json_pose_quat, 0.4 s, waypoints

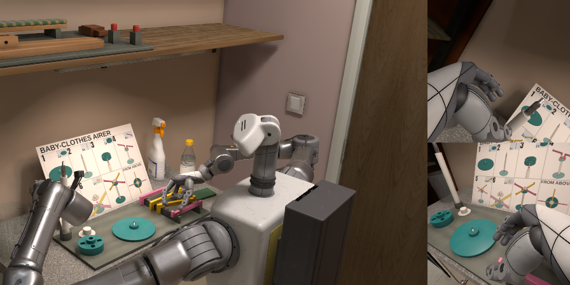R 489 -174 93, -10 64 -76, 99 15 0, 44, tips 14 21 134, 26 81 135, 6 81 135, -11 43 71. L 641 199 237, 57 -76 -31, -80 -59 -2, 52, tips 13 -17 134, 26 -85 136, 6 -85 135, -11 -43 71. Base. Camera -482 1005 922, 53 -77 -36, -80 -59 8
{"right": {"position": [0.489, -0.174, 0.093], "rotation": [0.260, -0.612, -0.713, -0.223], "gripper": 0.044, "thumb": [0.014, 0.021, 0.134], "index": [0.026, 0.081, 0.135], "middle": [0.006, 0.081, 0.135], "ring": [-0.011, 0.043, 0.071]}, "left": {"position": [0.641, 0.199, 0.237], "rotation": [0.256, 0.720, -0.370, 0.528], "gripper": 0.052, "thumb": [0.013, -0.017, 0.134], "index": [0.026, -0.085, 0.136], "middle": [0.006, -0.085, 0.135], "ring": [-0.011, -0.043, 0.071]}, "base": [0.000, 0.000, 0.000]}

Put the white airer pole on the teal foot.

{"right": {"position": [0.489, -0.174, 0.094], "rotation": [0.260, -0.612, -0.712, -0.224], "middle": [0.006, 0.082, 0.135], "ring": [-0.011, 0.043, 0.072]}, "left": {"position": [0.662, 0.179, 0.220], "rotation": [0.295, 0.696, -0.395, 0.522]}}
